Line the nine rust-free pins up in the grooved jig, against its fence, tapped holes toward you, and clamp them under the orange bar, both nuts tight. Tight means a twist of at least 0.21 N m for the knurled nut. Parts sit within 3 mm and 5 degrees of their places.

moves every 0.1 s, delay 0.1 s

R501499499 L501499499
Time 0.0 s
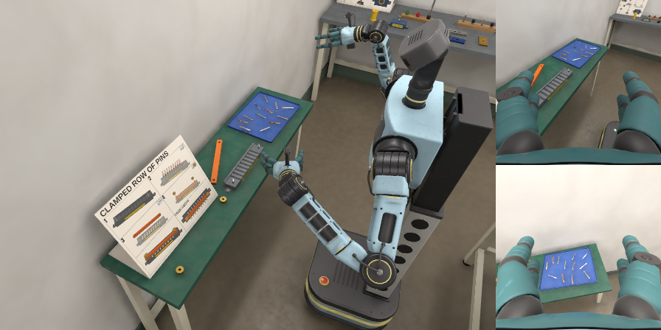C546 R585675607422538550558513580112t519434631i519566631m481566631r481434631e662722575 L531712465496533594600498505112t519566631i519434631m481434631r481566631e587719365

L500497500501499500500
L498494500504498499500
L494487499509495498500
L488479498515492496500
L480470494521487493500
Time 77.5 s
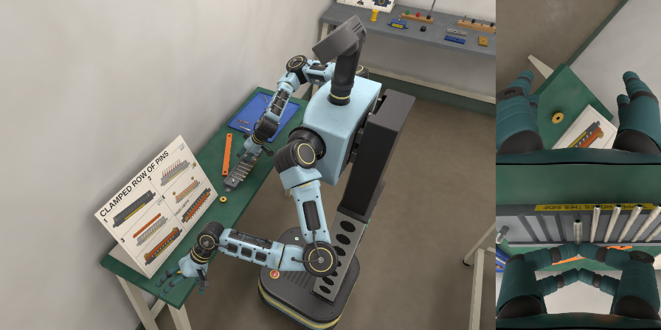C546 R498767525460589522453500412000t519493610i519508610m481506609r481494609e556694576 L449760372454584471421446470112t519566631i519434631m481434631r481566631e549713371

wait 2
R502500501
hold
R502500501
hold
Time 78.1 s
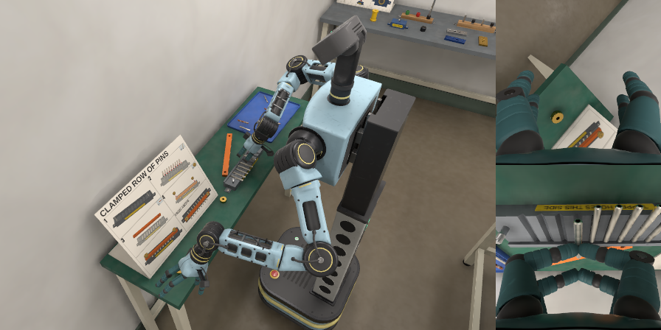C546 R499767525460589521453500412000t519493610i519508610m481506609r481494609e557694576 L449760372454584471421446470112t519566631i519434631m481434631r481566631e549713371

hold
R501509501
R501517501
R501520501
R501516501
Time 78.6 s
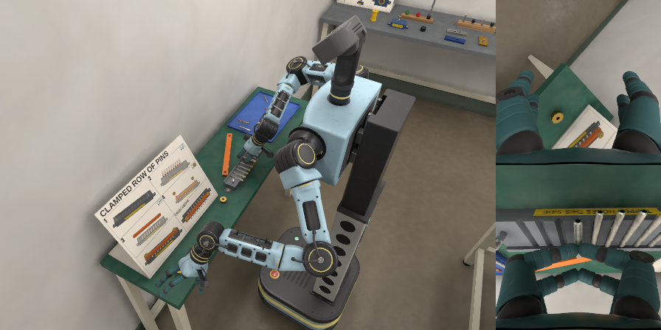C546 R499770525460589522453500412000t519493610i519508610m481506609r481494609e557695576 L449760372454584471421446470112t519566631i519434631m481434631r481566631e549713371

R499509501500500500500
R498504502
R498501502
hold
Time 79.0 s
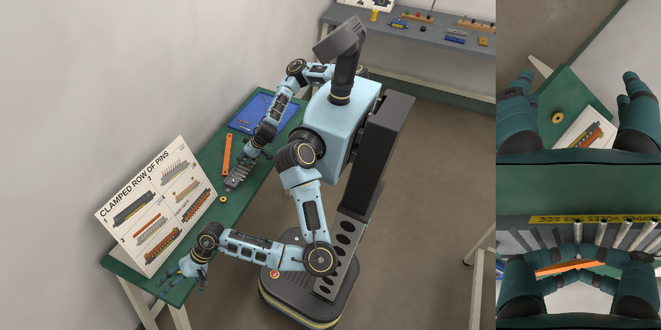C546 R498773526460589522453500412000t519493610i519508610m481506609r481494609e557697575 L449760372454584471421446470112t519566631i519434631m481434631r481566631e549713371

hold
Rt500505497i500492494m500494496r500506496
Rt500505496i500491493m500493495r500507495
Rt500506495i500490491m500492494r500508494
Rt500505496i500492493m500494495r500506495
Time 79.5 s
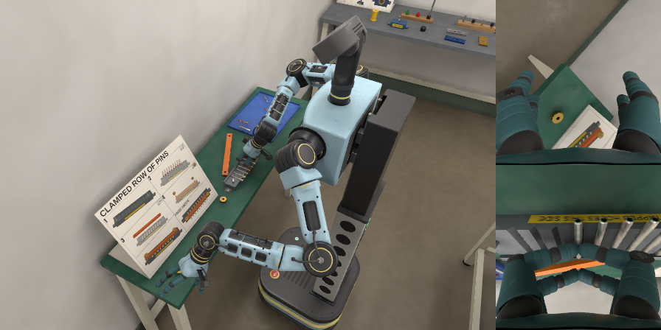C546 R498773526460589522453500412000t519493610i519508610m481506609r481494609e557697575 L449760372454584471421446470112t519566631i519434631m481434631r481566631e549713371

R500500501t500502499i500497498m500498499r500502499
Rt500499500i500501500m500501500r500499500
Rt500496500i500504500m500504500r500496500
Rt500494500i500506500m500505500r500495500
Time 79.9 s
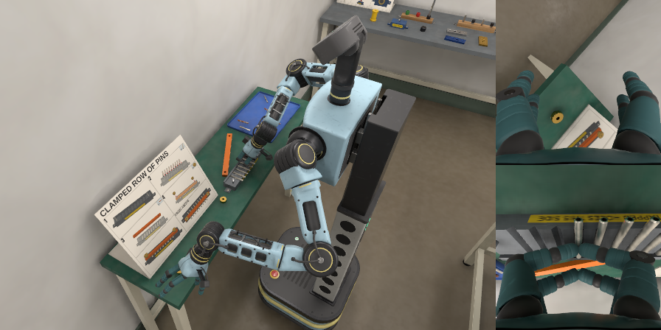C546 R498773526460589522453500412000t519493610i519508610m481507609r481493609e557697575 L449760372454584471421446470112t519566631i519434631m481434631r481566631e549713371

Ri500504500m500505500
Rt500498500r500497500
hold
R501498500i500500499
R501495500r500499500
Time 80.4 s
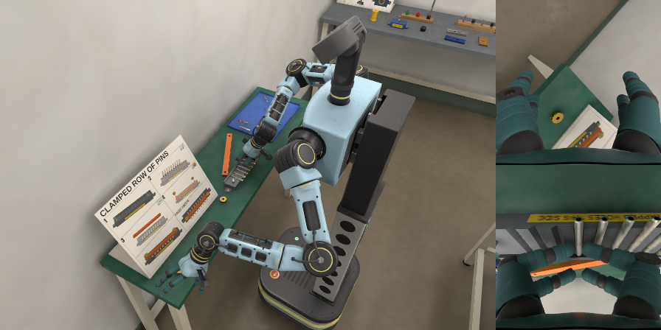C546 R498774526460589522453500412008t519488610i519512610m481512609r481489609e557697575 L449760372454584471421446470112t519566631i519434631m481434631r481566631e549713371

R501489501
R501479505e501487506
R501472513500500501500e505481511
R500472531502500504500
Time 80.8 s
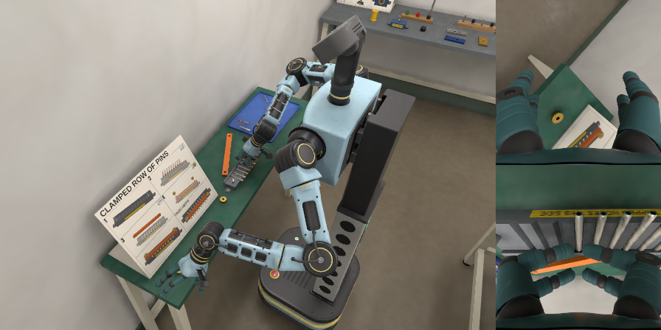C546 R498770526460589522453500412008t519488610i519512609m481512609r481488609e557694577 L449760372454584471421446470112t519566631i519434631m481434631r481566631e549713371

R499477550504499507500
R498485565505499510500
R498492573506499511500
R498498576504499508500
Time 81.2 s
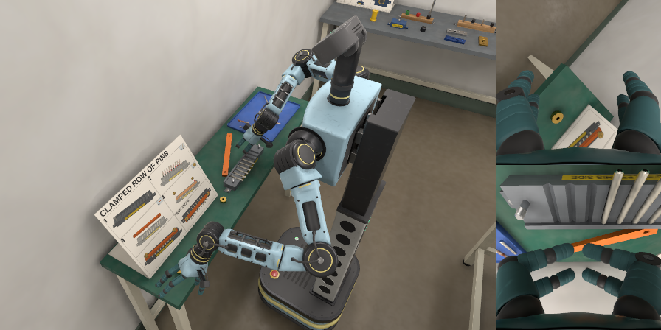C546 R497763539455586524453500412008t519488610i519512609m481512609r481488609e565689583 L449760372454584471421446470112t519566631i519434631m481434631r481566631e549713371

R498502576502499503500e542484520
R498506576499499496500
R498510575496499491500
R497513569495499490500
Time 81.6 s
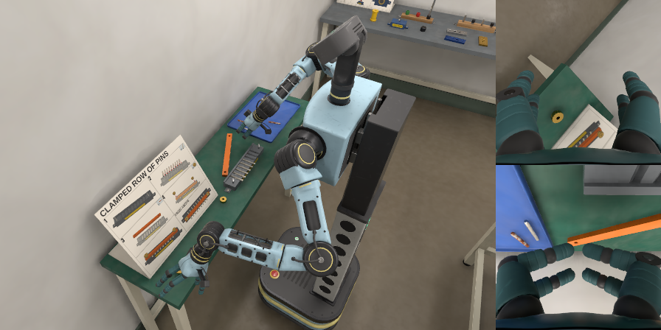C546 R496764566451584525455501411008t519488610i519512609m481512609r481488609e580683591 L449760372454584471421446470112t519566631i519434631m481434631r481566631e549713371

R497515560495499492500
R498516544
R499515528499500497500
R500511514
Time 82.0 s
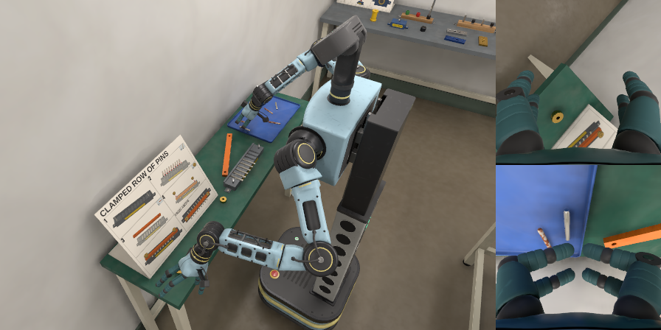C546 R496768582458589521456500410008t519488610i519512609m481512609r481488609e582682591 L449760372454584471421446470112t519566631i519434631m481434631r481566631e549713371

R501506505
R501502501500500500500
hold
hold
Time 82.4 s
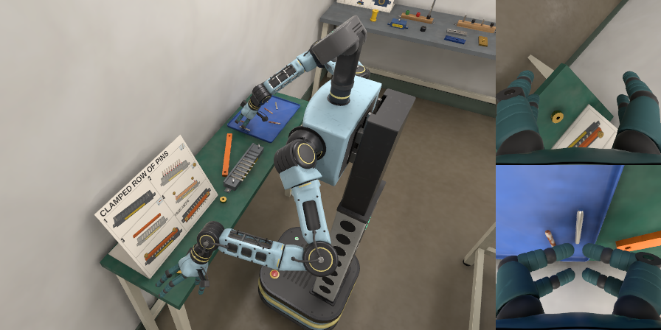C546 R495771586460589520456500410008t519488610i519512609m481512609r481488609e581683591 L449760372454584471421446470112t519566631i519434631m481434631r481566631e549713371

hold
R499510502500504500500
R496520504500508500500
R496523504500508500500
R497519503
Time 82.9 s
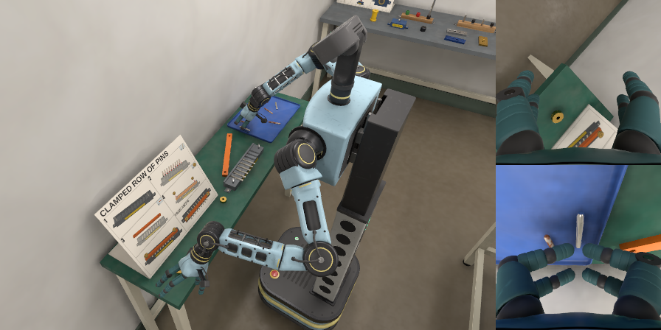C546 R495775587461589522452500413008t519488610i519512609m481512609r481488609e580684591 L450760372454584471421446470112t519566631i519434631m481434631r481566631e549713371

R500511501
R501505500
hold
hold
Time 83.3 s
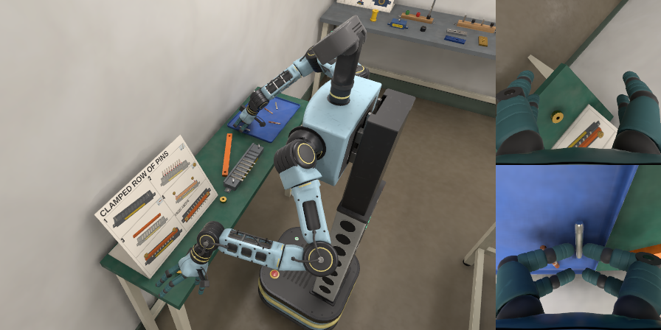C546 R494779587461589523449500414008t519488610i519512609m481512609r481488609e578687589 L450760372454584471421446470112t519566631i519434631m481434631r481566631e549713371

R501500500500501500500
hold
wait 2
Rt500506499i500495500m500495499r500505500
hold
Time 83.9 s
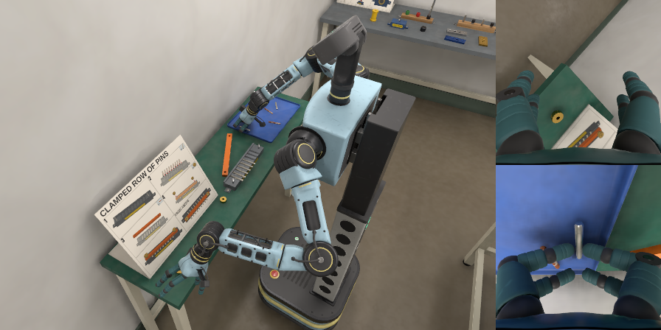C546 R494779587462589524448500415008t519488610i519512609m481512609r481488609e578688589 L449760372454584471421446470112t519566631i519434631m481434631r481566631e549713371

Ri500495500m500495500r500505500
Rt500504500i500495500m500495500r500505500
Rt500501499i500498499m500499499r500502499
Rt500502498i500496497m500498497r500503497
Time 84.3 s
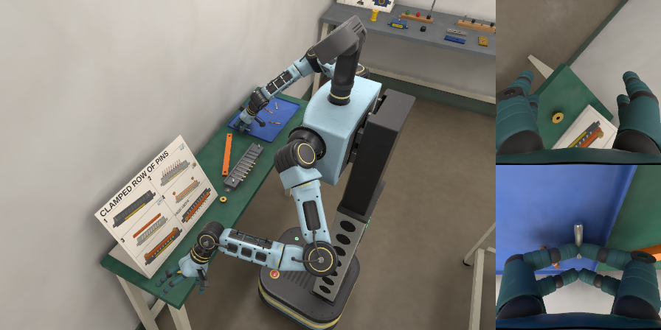C546 R494779587462589524448500415000t519493609i519508609m481507609r481493609e578688589 L449760372454584471421446470112t519566631i519434631m481434631r481566631e549713371

R500501500t500504497i500495496m500496497r500504497
Rt500504498
Rr500504498
R501500500i500494496m500496497r500504497
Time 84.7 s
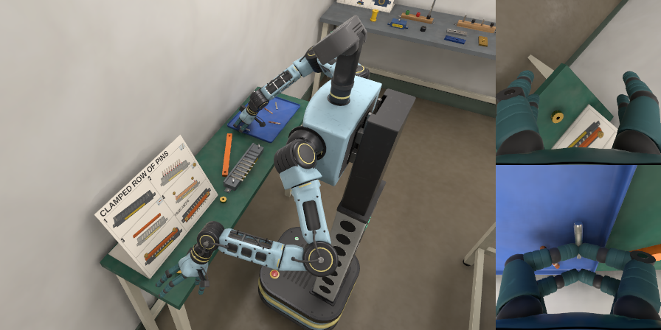C546 R494779587462589524448500415000t519493609i519508609m481506608r481494608e577688589 L449760372454584471421446470112t519566631i519434631m481434631r481566631e549713371

R501496500500500501500t500505497i500493495m500495496r500505496
R501492499500501501500i500492495r500506496e499495501
R502488496500505501500i500492494m500494496r500506496
R503485492500510500500i500493495m500495497r500505497
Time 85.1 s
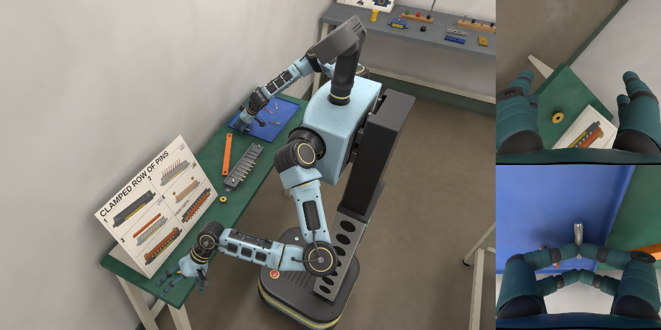C546 R494778587461589524448500415000t519494609i519508610m481506608r481494608e578686590 L449760372454584471421446470112t519566631i519434631m481434631r481566631e549713371

R504484487500516500500t500504497i500494496m500496498r500504498
R504484484500521500500
R505485482500524500500i500493495r500504497
R505487481500526500500t500505496i500492494m500494496r500506496
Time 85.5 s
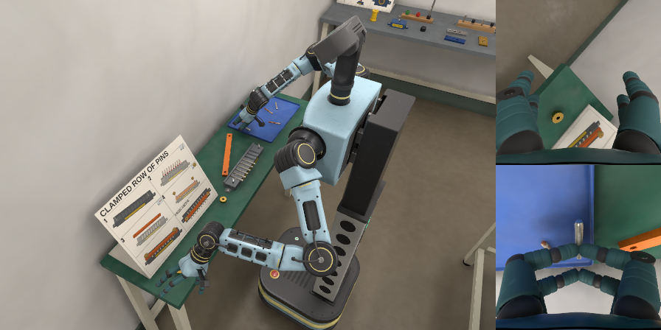C546 R495773583466589530434500425000t519494609i519508610m481506608r481494609e576686589 L450760372454584471421446470112t519566631i519434631m481434631r481566631e549713371

R505488481500526500500t500506496i500491493m500493495r500507495
R506490481500526500500t500506495i500490492m500492494r500508494
R506490481501526500500t500507494i500489491m500492493r500508493
R506491481501526500500t500508494i500488490m500491492r500509492e480502490
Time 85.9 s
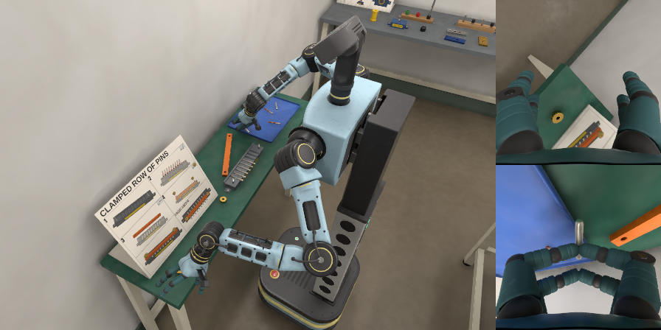C546 R497769577476589538415500447000t519494609i519508610m481506608r481495608e571687587 L449760372454584471421446470112t519566631i519434631m481434631r481566631e549713371

R505491481501526500500e479501489
R505492481500526500500m500491493
R505492481500526500500r500509493
R506493481500526500500
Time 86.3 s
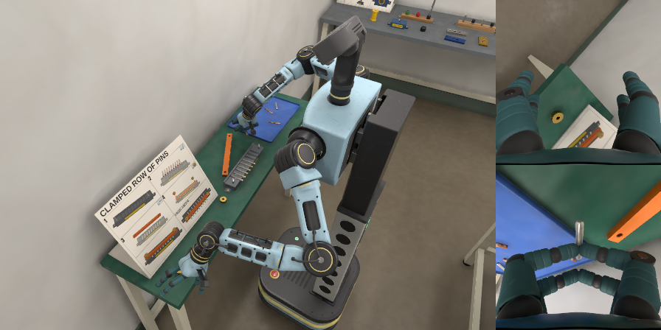C546 R498767572486589543405500469000t519494609i519508610m481505608r481495608e566687584 L449760372454584471421446470112t519566631i519434631m481434631r481566631e549713371

R506494482500526500500
R506494482500526500500
R506494482500527500500
R505494482500526500500
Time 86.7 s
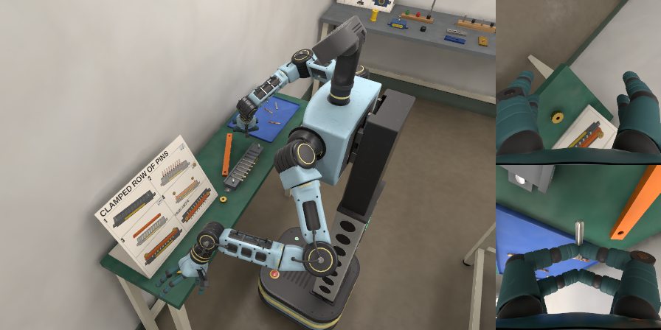C546 R500765566499589545400500498000t519494609i519508610m481505608r481495608e561690581 L449760372454584471421446470112t519566631i519434631m481434631r481566631e549713371

R505495481500526500500
R506495482500526500500e485505486
R506495482500526500500e486504487
R506496482500526500500
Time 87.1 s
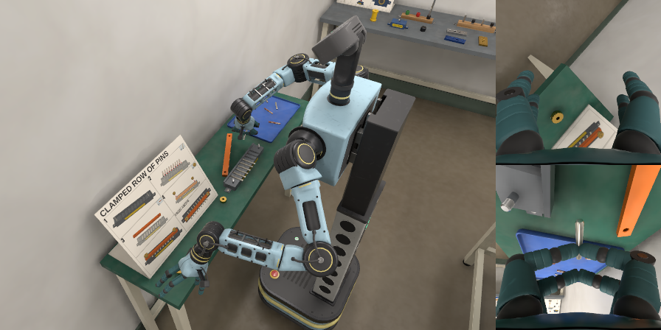C546 R502763560513589543405500530000t519494609i519508610m481505608r481495608e555692576 L449760372454584471421446470112t519566631i519434631m481434631r481566631e549713371

R506496482500526500500
R506496482500526500500
R506496482500526500500
R506497483500526500500e491502490
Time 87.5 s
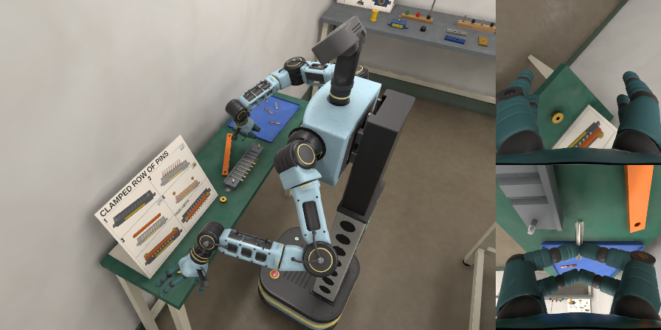C546 R503762554525589538417500556000t519494609i519508610m481505608r481495608e552694572 L449760372454584471421446470112t519566631i519434631m481434631r481566631e549713371

R506497483500526500500e490496491
R506497483500526500500e491492493
R506497483500526500500e492492494
R506498482500526500500e495496495
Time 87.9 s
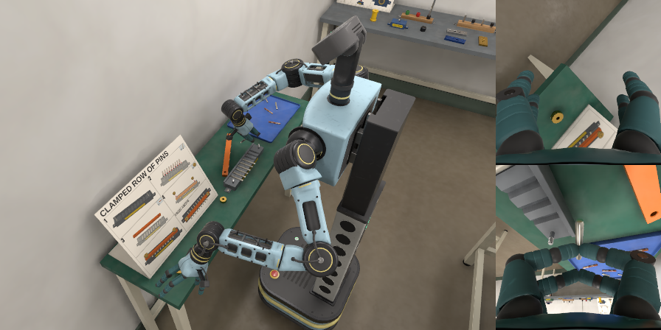C546 R505761549534589531433500574000t519494609i519508610m481505608r481495608e550694570 L449760372454584471421446470112t519566631i519434631m481434631r481566631e549713371

R506498483500526500500e497500496
R506499483500526500500
R507499483500526500500
R507499483500526500500
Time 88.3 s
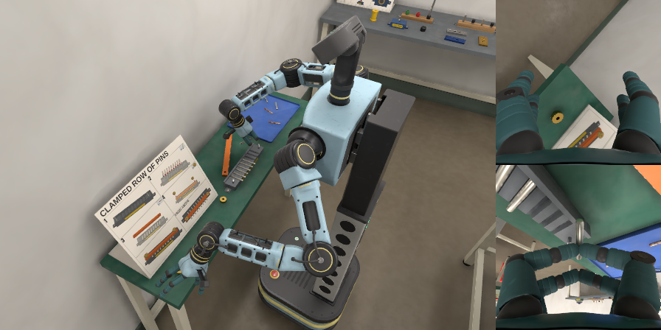C546 R507761542542589519460500592000t519494609i519508610m481505608r481495608e549694568 L449760372454584471421446470112t519566631i519434631m481434631r481566631e550713371

R507499483499526500500
R507501483499526500500t500505497i500491493m500494496r500506496
R506501483499526500500t500503498i500493495m500497498r500503498
R507502483500526500500
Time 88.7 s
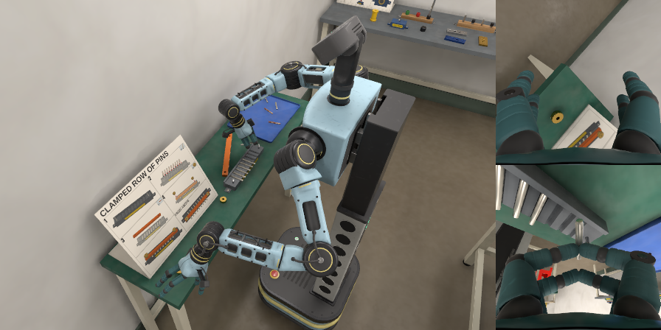C546 R508761537545589507484500599000t519494609i519508610m481505608r481495608e549696569 L449760372454584471421446470112t519566631i519434631m481434631r481566631e550713371

R507502483500527500500t500504497i500492494m500495497r500505496
R507503483500527500500t500505496i500491493m500494495r500506495e508506505
R507504483500526500500t500505497i500492494m500495496r500505496
R507505484500526500500t500504497i500493495m500496497r500504497
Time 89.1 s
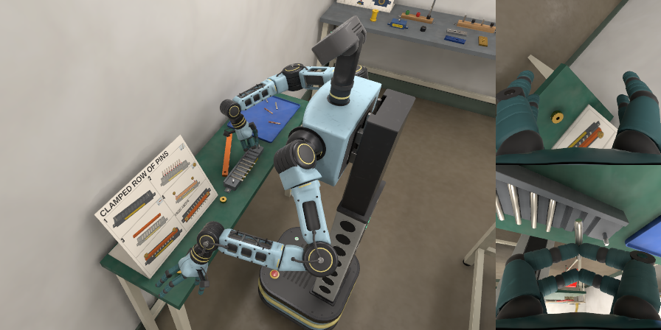C546 R510762531545589494513500599000t519494609i519508609m481506608r481494608e552698570 L449760372454584471421446470112t519566631i519434631m481434631r481566631e550713371

R507507484500524500500
R506509486499522500500
R505511490499516500500t500504498
R503512494500510500500
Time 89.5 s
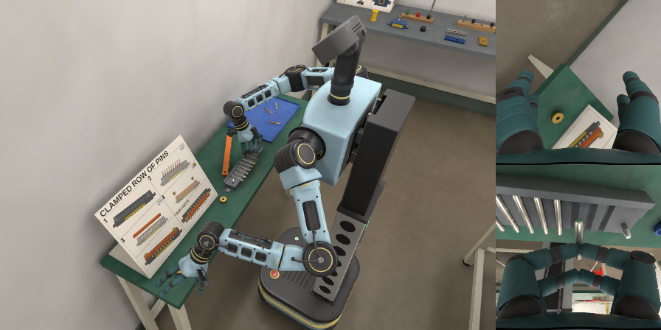C546 R512764525542589481541500591000t519494609i519508610m481506608r481494608e555702571 L449760372454584471421446470112t519566631i519434631m481434631r481566631e549713371

R502509497
R502505499500502501500
hold
R502500500
